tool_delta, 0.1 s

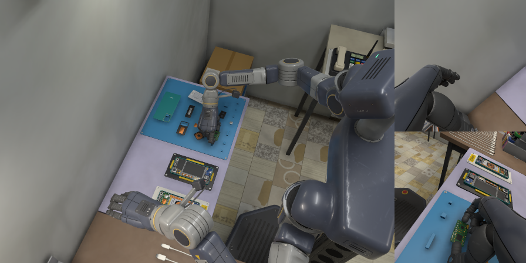R 123 1201 762, 26 96 -9, -31 0 -95, 24, tips 16 19 107, 16 72 108, 6 44 71, -10 40 63, -21 39 57. L -119 872 320, -23 97 12, 85 26 -46, 96, tips 15 12 123, 21 -106 124, 4 -106 125, -12 -107 122, -28 -104 102. Base. Camera 2029, 3 84 55, 100 -4 0

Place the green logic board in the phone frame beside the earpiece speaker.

R503500491500500500496t500502499i500496499m500500498r500500498l500500499 L500500500 B500500500
